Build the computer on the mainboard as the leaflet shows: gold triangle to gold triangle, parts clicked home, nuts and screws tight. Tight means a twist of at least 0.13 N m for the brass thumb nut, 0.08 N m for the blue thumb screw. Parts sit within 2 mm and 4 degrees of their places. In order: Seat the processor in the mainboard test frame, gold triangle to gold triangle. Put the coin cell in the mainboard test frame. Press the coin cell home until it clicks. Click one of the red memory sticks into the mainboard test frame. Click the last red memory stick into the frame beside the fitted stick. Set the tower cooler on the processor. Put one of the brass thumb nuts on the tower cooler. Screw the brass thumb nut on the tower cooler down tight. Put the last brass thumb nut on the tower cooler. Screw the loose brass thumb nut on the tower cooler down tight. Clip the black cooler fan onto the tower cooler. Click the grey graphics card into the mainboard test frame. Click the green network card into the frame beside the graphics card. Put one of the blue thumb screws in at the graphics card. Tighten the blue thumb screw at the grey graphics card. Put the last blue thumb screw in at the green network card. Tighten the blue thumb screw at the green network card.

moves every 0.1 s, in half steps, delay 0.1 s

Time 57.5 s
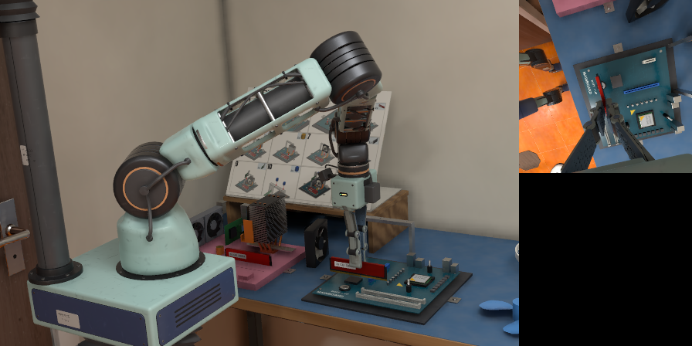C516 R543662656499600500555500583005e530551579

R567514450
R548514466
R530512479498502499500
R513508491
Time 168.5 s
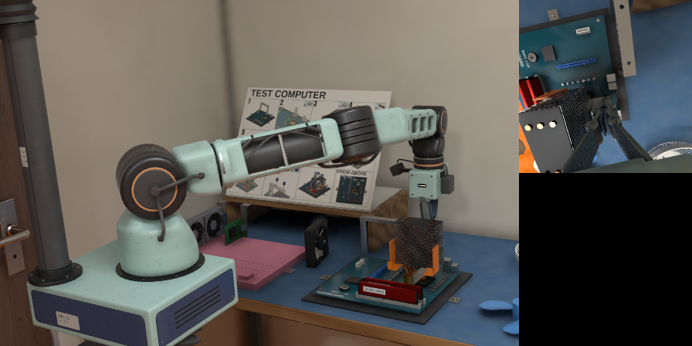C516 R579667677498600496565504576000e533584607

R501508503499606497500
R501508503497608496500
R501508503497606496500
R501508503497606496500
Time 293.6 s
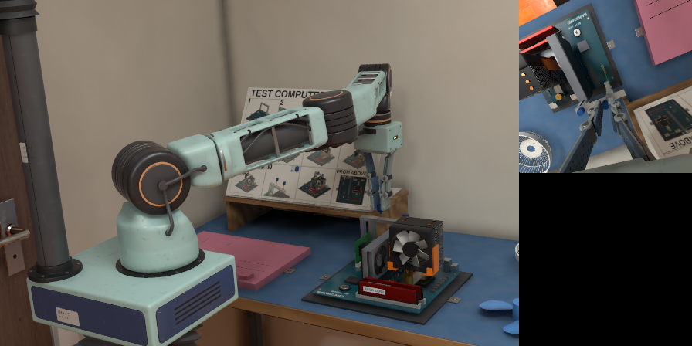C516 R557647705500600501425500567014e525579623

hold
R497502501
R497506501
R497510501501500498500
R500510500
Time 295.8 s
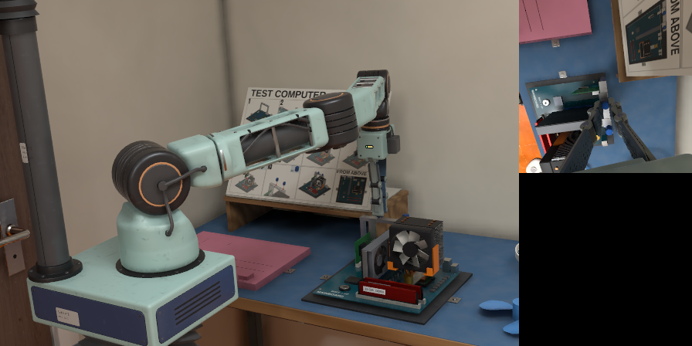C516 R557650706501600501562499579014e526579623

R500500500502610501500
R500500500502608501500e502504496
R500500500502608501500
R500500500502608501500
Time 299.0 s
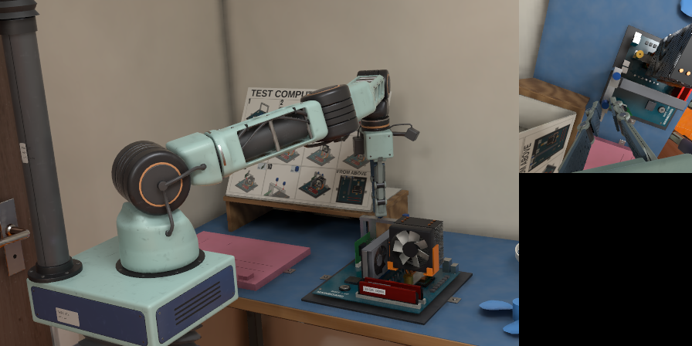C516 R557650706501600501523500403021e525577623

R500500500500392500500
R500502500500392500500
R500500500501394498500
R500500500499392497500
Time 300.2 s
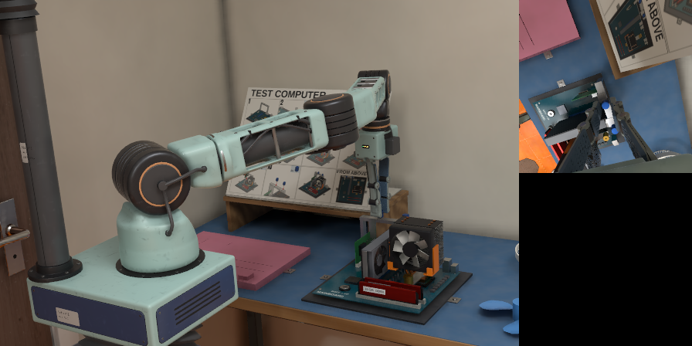C516 R557650706501600500545499590021e526580623

R500498500501392498500
R500498500498396499500
R499500502498420499500
R500500500500450500500
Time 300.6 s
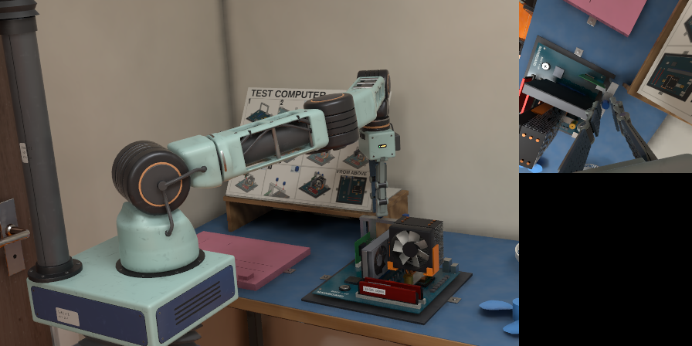C516 R557650706501600501474500596021e526580623

R501500498500476500500
R500500500
hold
hold
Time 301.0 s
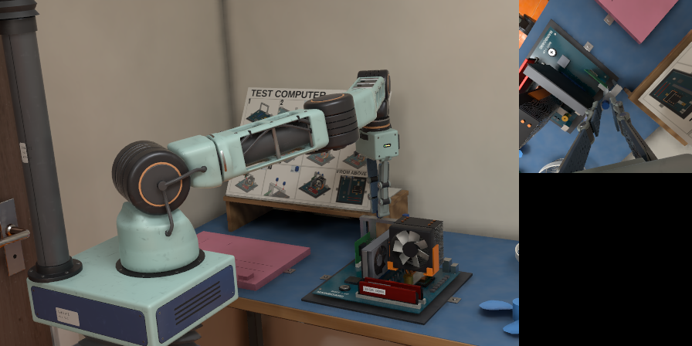C516 R557650706501600501463500593021e526580623

R500500500500516500490
R500500500500536500500
R500500500500566500500
R500500500502594501500e502502501
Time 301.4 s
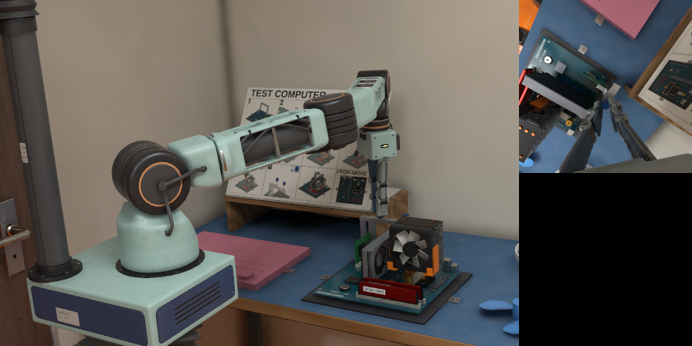C516 R557650706501600500491500600015e526580623

R500500500502606501500
R500500500502606501500
R500500500502608501500
R500500500502608501500
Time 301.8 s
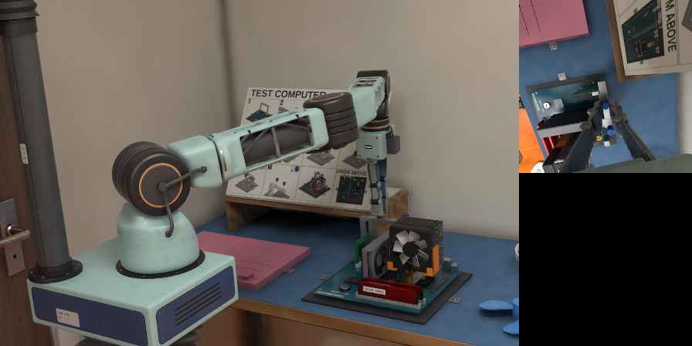C516 R557650706501600501565499576014e526579623

R500500500501608503500e500502500
R500500500501608503500
R500500500502608501500
R500500500500608500500
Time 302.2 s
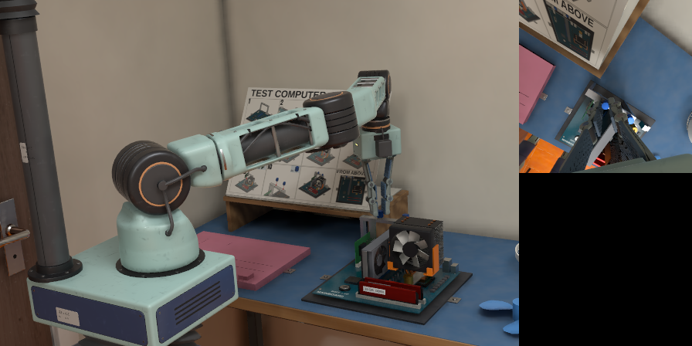C516 R557650706501600501600499504014e526579623

R500500500499608502500
R500500500502606501500
R500500500502608501500e502498496
R500500500501608503500
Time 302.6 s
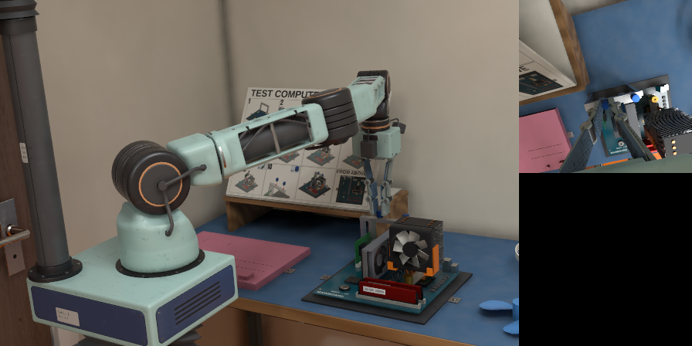C516 R557650706501600501572500430014e526578623

R500500500501610503500
R500500500500608500500
R500500500500606500500e499500502
R500500500502608501500
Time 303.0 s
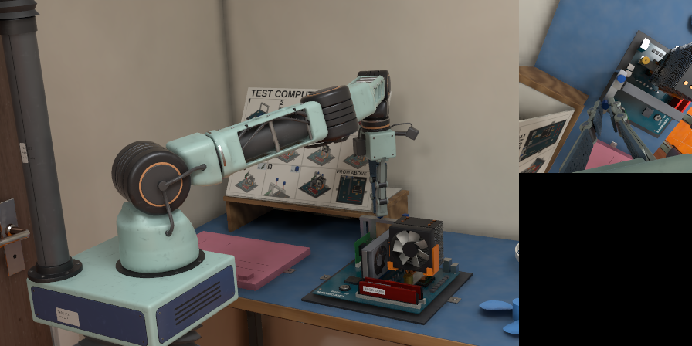C516 R557650706501600501498501400014e525577623

R500498500502608501500
R500498500501608503500
R500498500501608503500
R500498500502606501500
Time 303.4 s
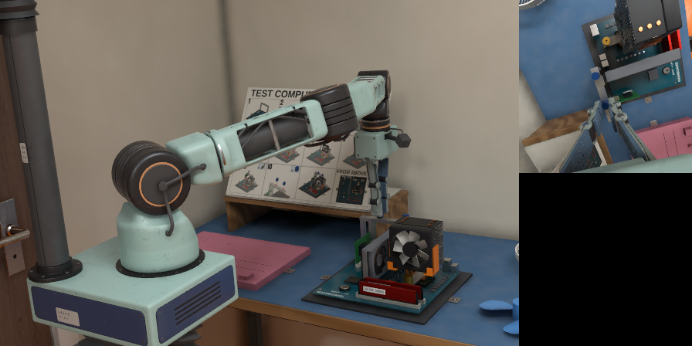C516 R557650706501600501425501433014e525576623

R500498500500606500500
R500498500500604500500e498498504
R500498500500580500500
R500498500502548501510
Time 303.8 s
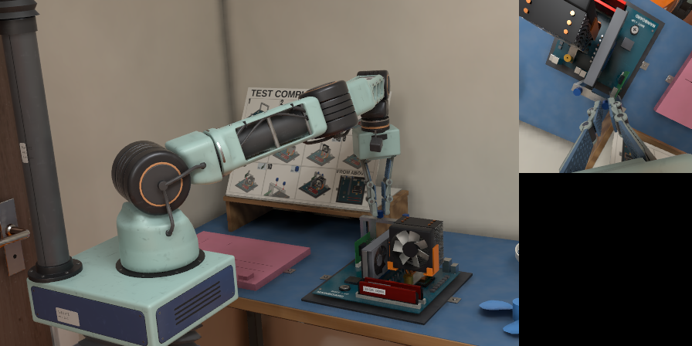C516 R557650706501600500400501499014e525575623

R500498500502508501507
R500500500500472500500
R500502500498434499500
R499502502498406499500
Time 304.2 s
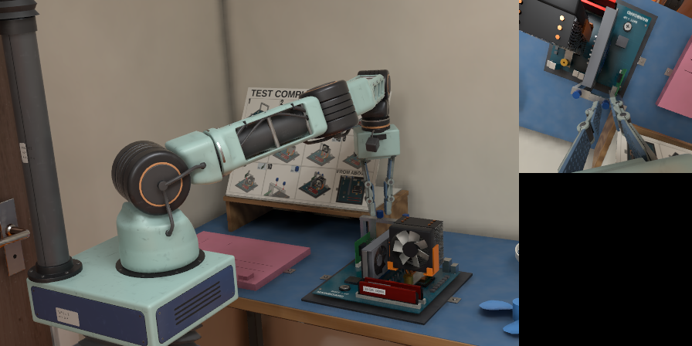C516 R557650706501600501402501482022e525575623

R498500499500394500500
R500500500500392500500
R500500500499394497500
R500500500499394497500e503508499
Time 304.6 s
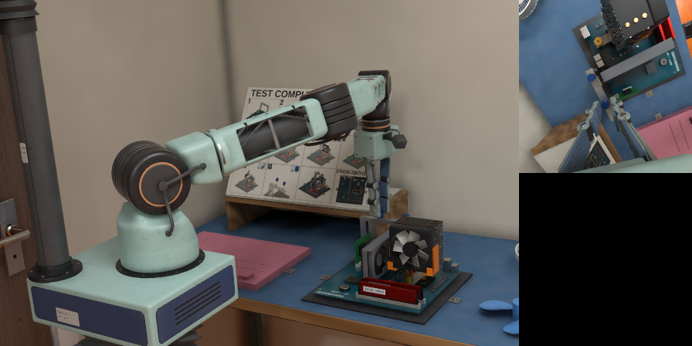C516 R557650706501600501445501417022e525576623

R500500500498392499500
R503500499498392499500
R500500500500392500500
R498500499500392500500
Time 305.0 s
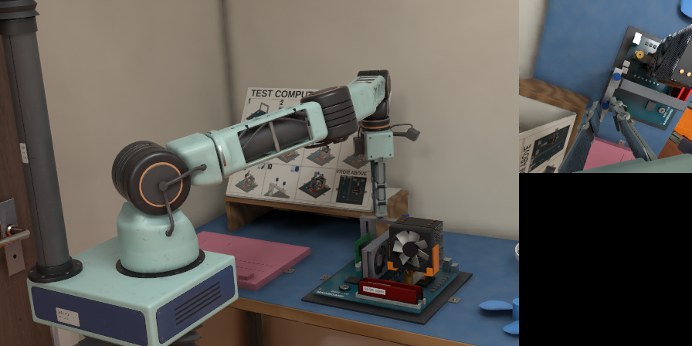C516 R557650706501600501524500403022e525577623

R500500500501394498500
R499500502499394497500
R500500500499392497500e503510504
R500500500498392499500
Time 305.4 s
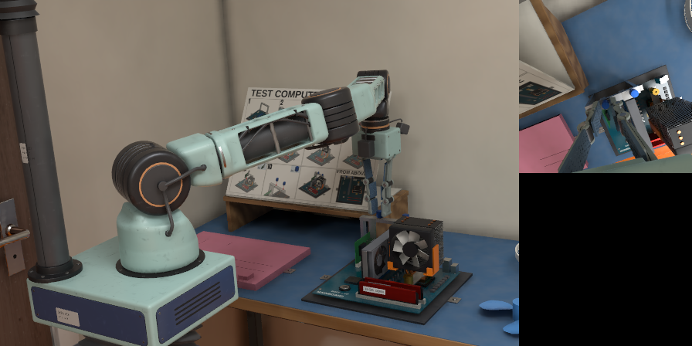C516 R557650706501600501587499450022e526578623

R501500498500392500500
R500500500500394500500
R500500500498392499500
R500500500498392499500
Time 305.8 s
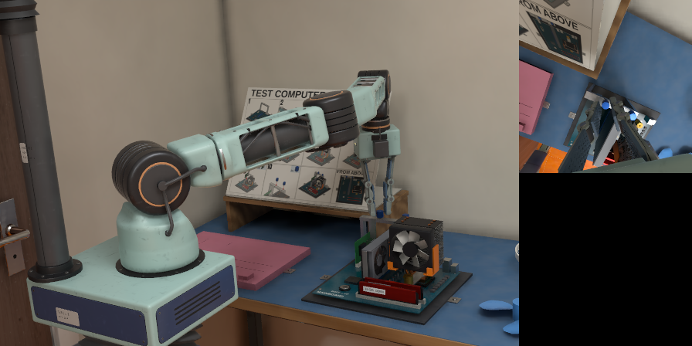C516 R557650706501600501596499529022e526579623

R500500500500392500500
R500500500501392498500
R500500500499394497500e502506496
R500500500498392499500
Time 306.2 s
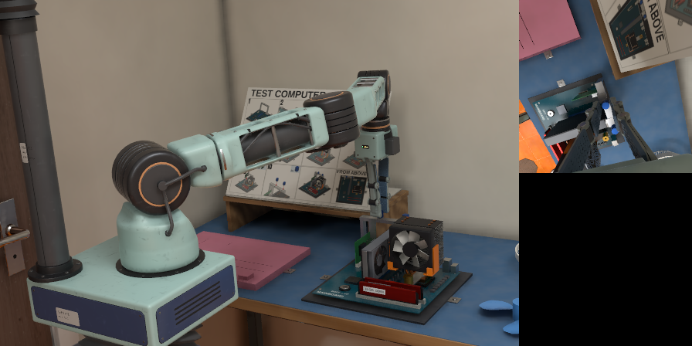C516 R557650705501600501545499590022e526580622

R502502501498392499500
R500500500500398500500
R500500500500422500500
R500500500500450500500
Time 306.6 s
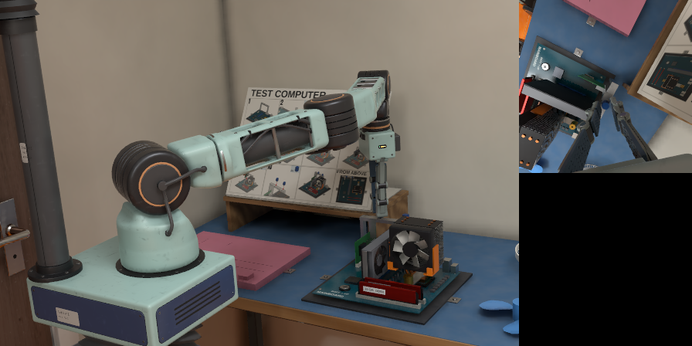C516 R557650705501600501474499597022e526580623

R500500500500476500500
hold
hold
hold
R500500500500516500490
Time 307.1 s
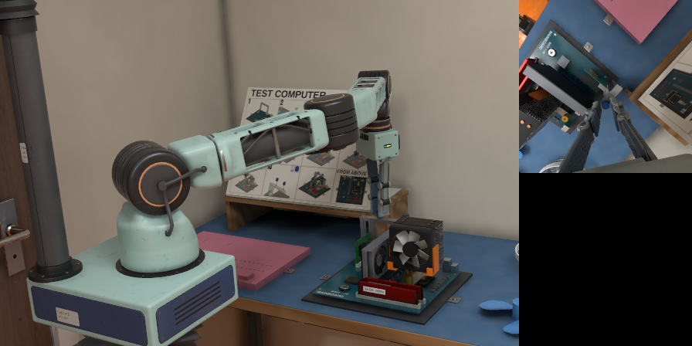C516 R557650705500600501464499593022e526580623

R500500500500536500500
R499500502500566500500
R500500500500594500500e500504504
R500500500502606501500
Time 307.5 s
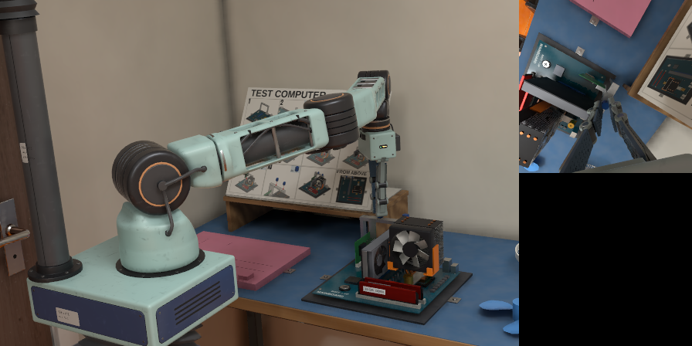C516 R557650706501600501501499600014e526580623

R500500500502606501500
R500500500502608501500
R500500500501608503500
R500500500501606503500
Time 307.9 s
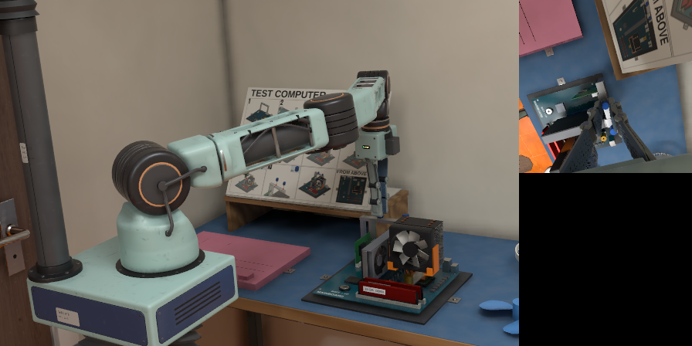C516 R557650706501600501573499568014e526580623

R500500500500608500500
R500500500500608500500e500502500
R500500500502608501500
R500500500502608501500
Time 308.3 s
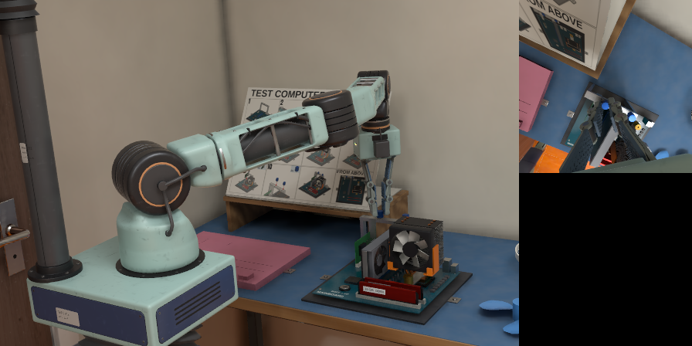C516 R557650706501600501600499494014e526579623

R500498500500608500500
R500498500499608502500
R500498500502608501500
R500498500502606501500
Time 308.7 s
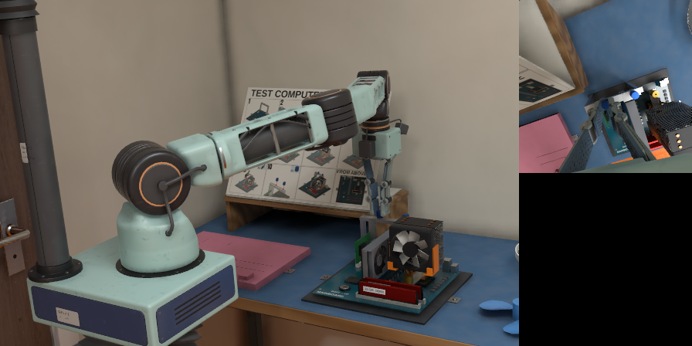C516 R557650706501600500563500423014e525578623

R500498500502606501500e501498498
R500498500502610501500
R500498500501610503500
R500498500501608503500
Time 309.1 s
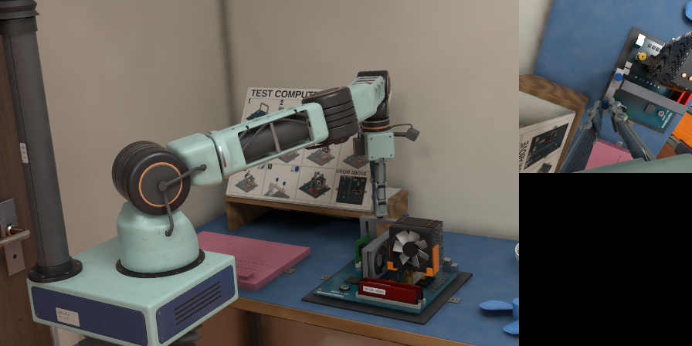C516 R557650706501600501487501401014e525577623

R500498500500606500500
R500498500500608500500
R500498500502608501500e502500501
R500498500502608501500
